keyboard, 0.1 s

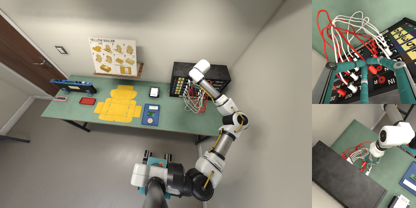R 353 727 601, 23 94 25, -35 -16 92, 1, tips 0 -2 200, 10 7 200, -4 4 202. Base. Camera 1857, 0 86 50, 100 0 0

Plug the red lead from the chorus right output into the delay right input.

> d1 w3 z12
